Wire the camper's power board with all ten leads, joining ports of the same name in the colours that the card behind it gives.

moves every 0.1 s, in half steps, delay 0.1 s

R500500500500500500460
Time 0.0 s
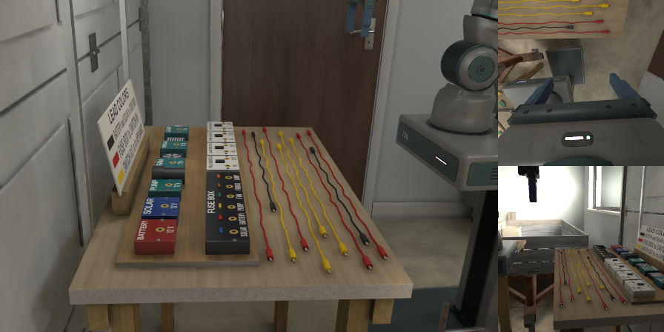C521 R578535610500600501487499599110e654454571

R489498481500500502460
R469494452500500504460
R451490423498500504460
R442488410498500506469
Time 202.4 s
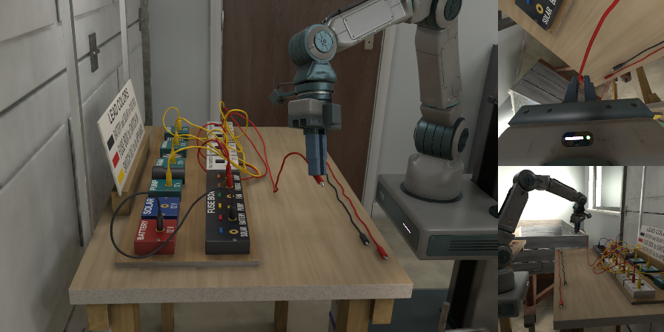C521 R532581461504592461561529574011e600511533

R442488528520480529500e497508482
R446490528520480529500e497508488
R444494530518480529500e493508490
R444496530518480527500
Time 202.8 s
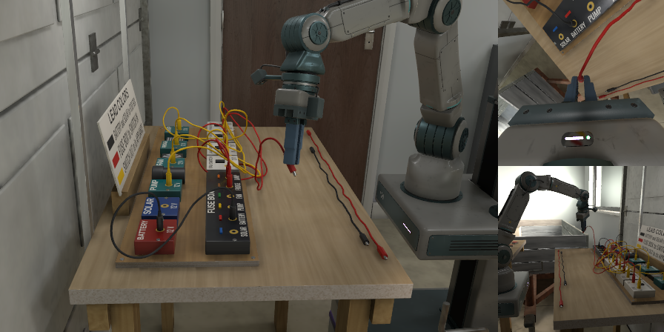C521 R520579467489596474543528586011e599512530

R446498528518480527500
R446498528520480529500
R446502530520480529500
R448506529520480529500
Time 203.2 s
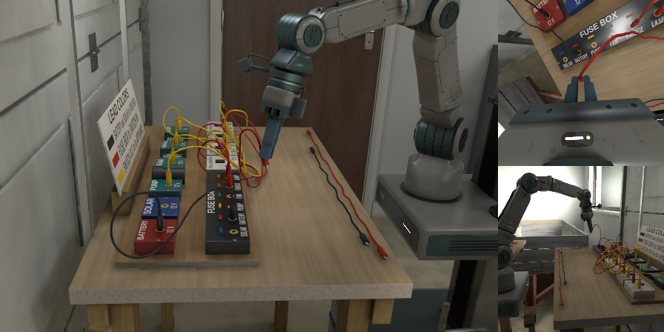C521 R508578473473595485525522594011e598514528

R448514529518480527500
R454524527518480527500
R460534525518480529500
R471548518520480529500
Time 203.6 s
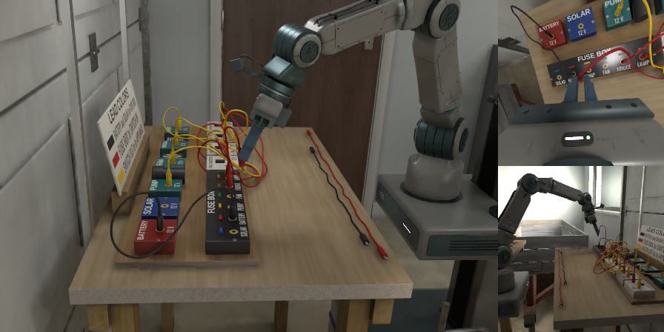C521 R498582479457590492507512599011e598514527

R483558511518480527500
R492568505513486519500
R498566504507492512500
R500544502
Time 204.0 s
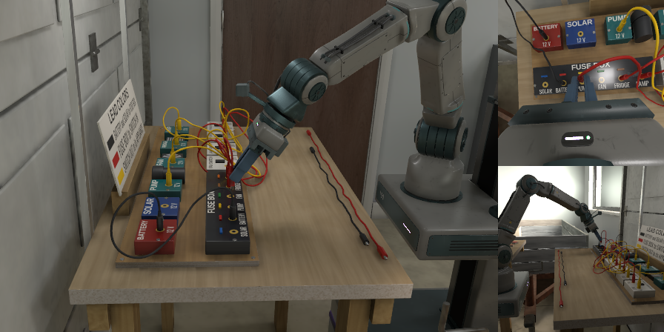C521 R494595481443582496494501600011e600515523

hold
hold
hold
R500512500
R500522500
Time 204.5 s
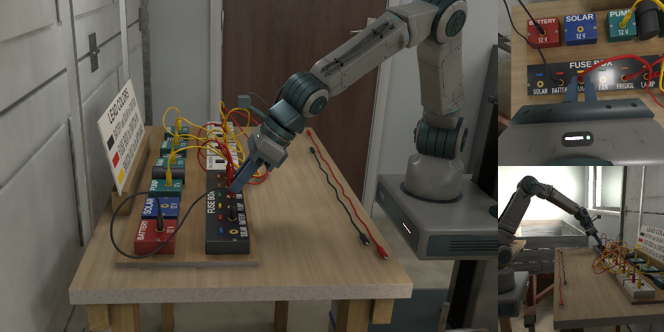C521 R494598481443582496493500600011e599517522

R500524500
R500516500
R500514500
R500514502
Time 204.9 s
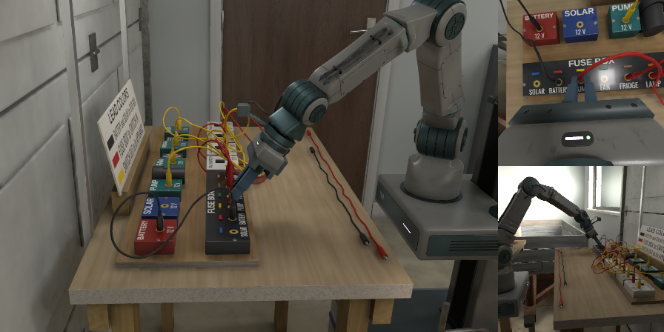C521 R494602481443582496493500600011e598518520

R500512502
hold
hold
R500516500
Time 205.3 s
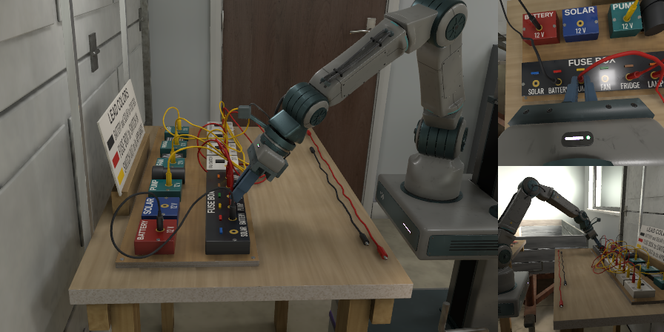C521 R494603481442581495493501600011e599518520

R500522500
R500526502502500498500
R500530502
hold
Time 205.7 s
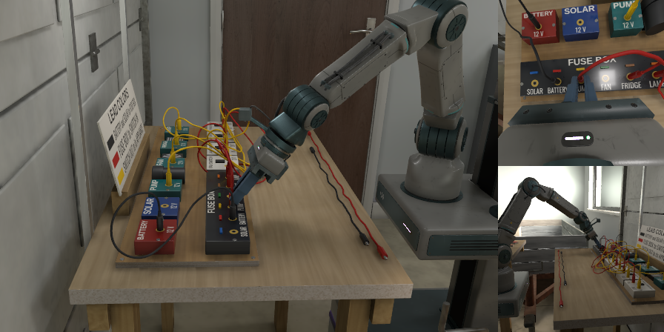C521 R494605481441581495493501600011e599518519

hold
R500510502
R500500502
R500498502
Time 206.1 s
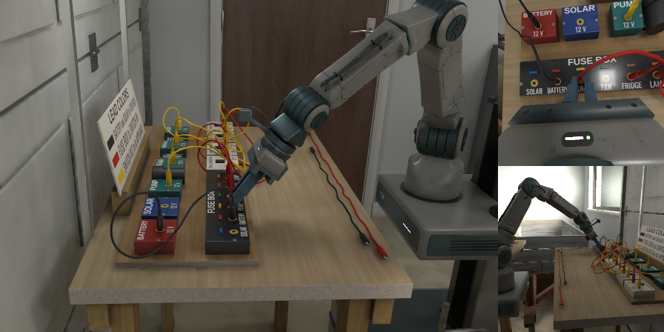C521 R494605481442581495493500600011e599518519

hold
R500496502
hold
R500496502500500500511
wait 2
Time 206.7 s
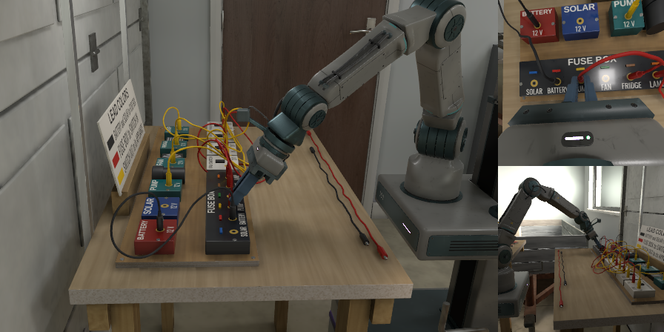C521 R494605481443582496493500600015e598518519

hold
hold
hold
R520474501
R540450501498502498500
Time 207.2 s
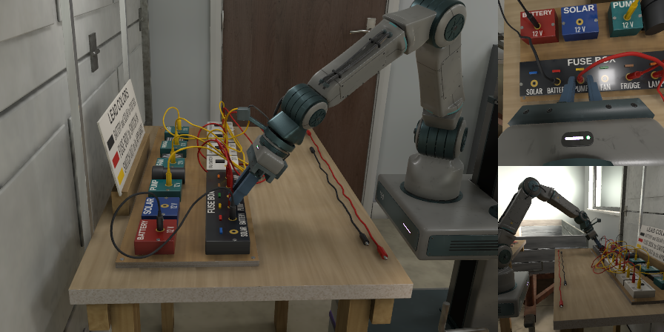C521 R494604481443582496493500600022e598518520

R548444501491510491500
R538458500485518481500
R534466498480522475500
R536468500478522475500
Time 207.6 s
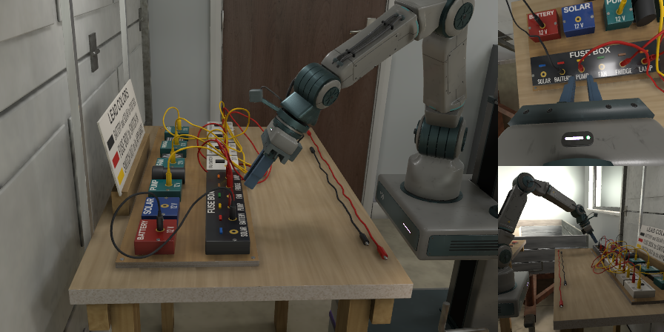C521 R502595481448585495500506600022e604513525

R536470500478522475500
R536470500478522475500
R538472498478522475500
R540472497480522475500
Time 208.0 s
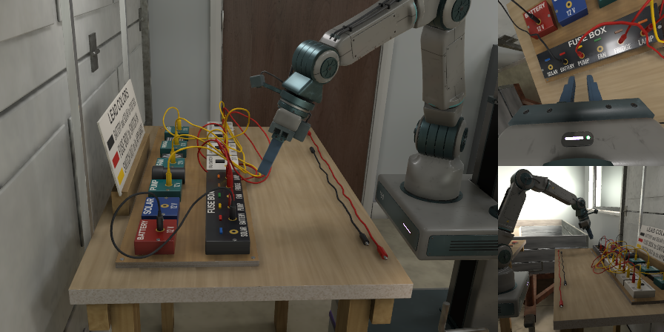C521 R509589481460591489516519597022e604510532

R540476499480522475500
R544480497478522475500
R546486497478522475500
R546490499478522475500
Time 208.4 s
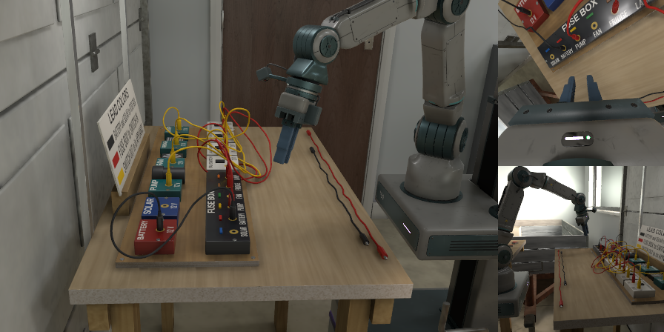C521 R519583480475595478537530588022e606508537

R546496499480522475500
R548498497480522475500
R548504497478522475500
R546506497478524475500
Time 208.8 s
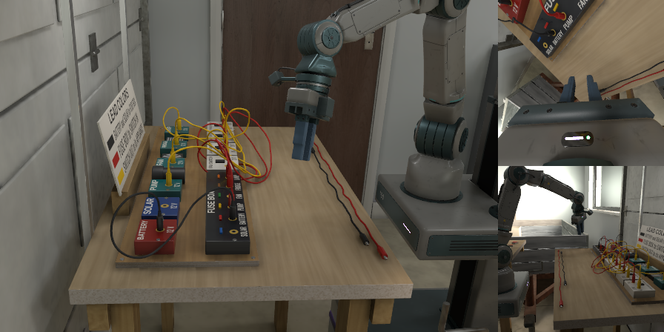C521 R529582480488594467556534576022e609505542

R544512497478524475500
R544516497478522475500
R542520499478522475500
R540524499480522475500
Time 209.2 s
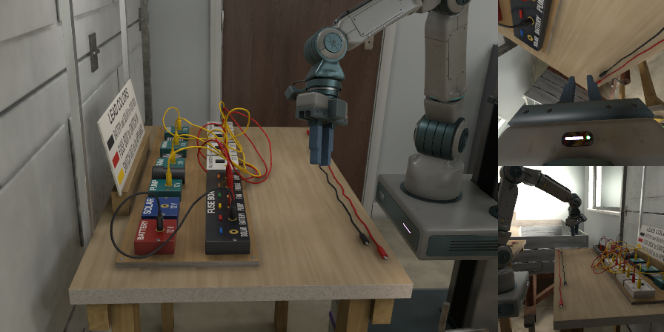C521 R538584479497588453573533559022e612504547

R540528497480522475500
R536530498478522477500
R534530498478522477500
R532532498480522475500
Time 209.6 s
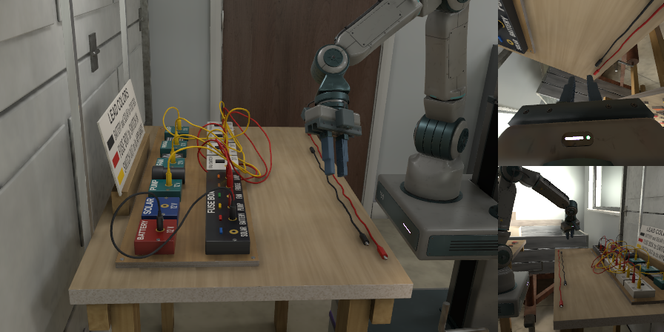C521 R546590478503580440587527541022e613503550

R530536500480522475500
R528538500478522475500
R526538500478522477500
R526538498478522477500
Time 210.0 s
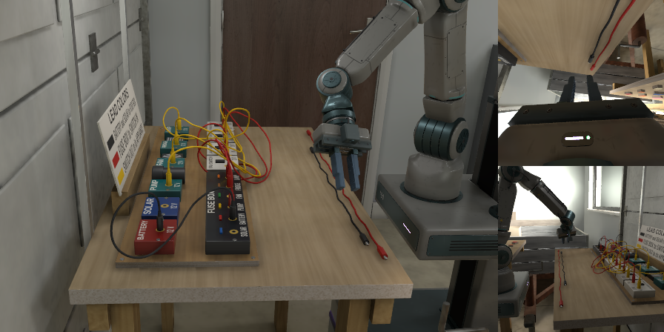C521 R553597478506569428596516523022e611503550

R528540498483520479500e480508477
R528542498485516483500e480510475
R520528499491508491500
R506510502
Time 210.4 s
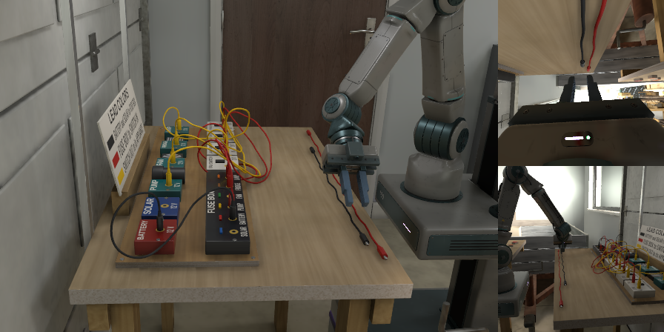C521 R559606477505558419600503508022e608504546

hold
hold
R498512472500500498500
R496524444
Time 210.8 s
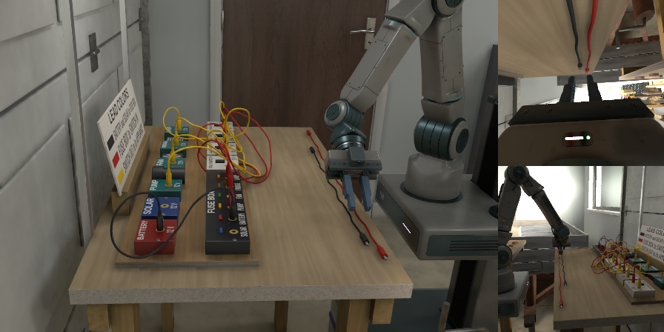C521 R559607477505557418600502507022e607505546

R496532440
R495532458
R498530476
R499528486
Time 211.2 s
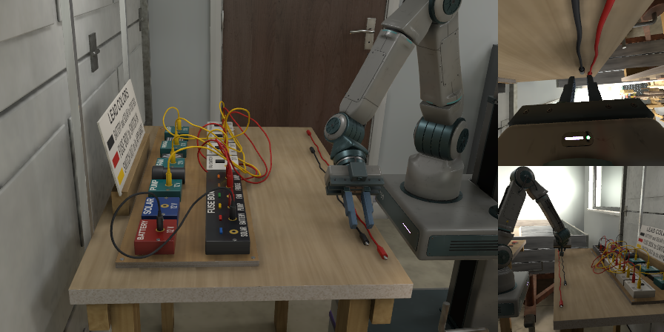C521 R559613467505557418600501507022e602509538

R500518494
R500508498
hold
R500502500500500500478
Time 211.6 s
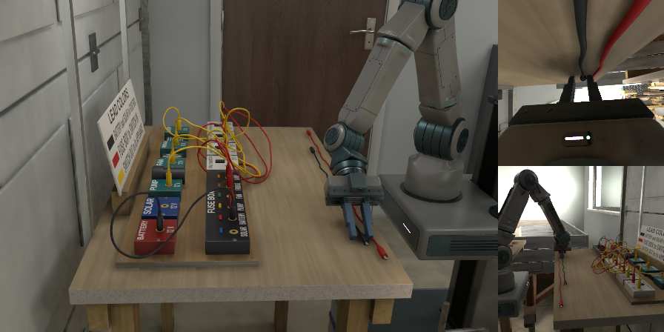C521 R558617465505556418600501507022e599511534

hold
hold
hold
hold
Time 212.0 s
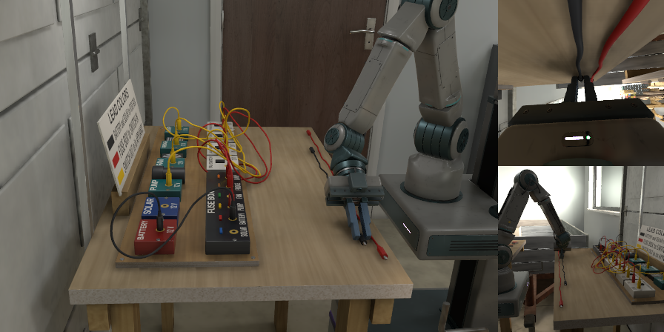C521 R559617465506556417600501507011e599511534

hold
R494478500506496506500
R488454499511490511500
R480440497515484519500
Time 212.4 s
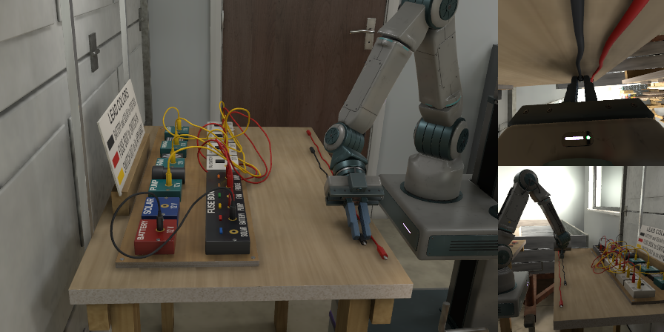C521 R558616465506558418600502508011e600510535

R472444496520480523500
R468446496522478523500
R466448496520478523500
R464452494520478525500
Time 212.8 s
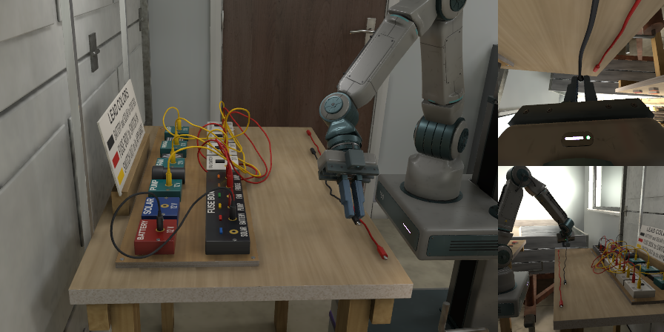C521 R553604464507569428596515523011e606506540

R463454492522476525500
R462454494522476525500
R462456494520478523500
R459458493520478525500
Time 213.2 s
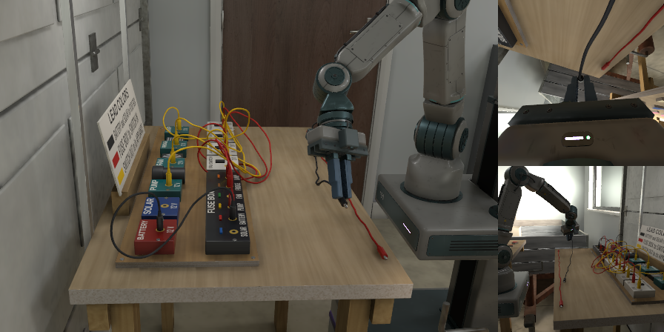C521 R545594463504580440587526541011e608506540

R457462491522478525500
R453466491522478525500
R451470493520478523500e490514465
R449474491520478525500
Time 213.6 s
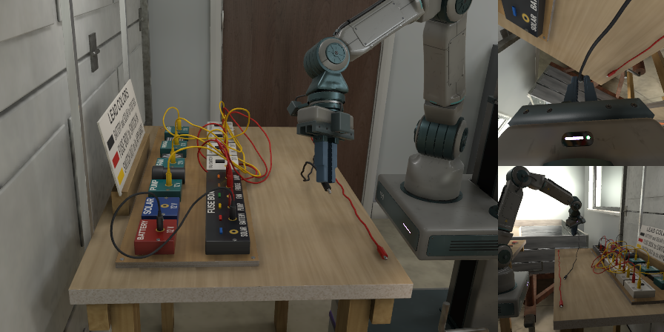C521 R536585462498588453574532558011e607508536

R449480491522478525500
R447484491522478525500
R449486491520478523500
R449488489520476525500
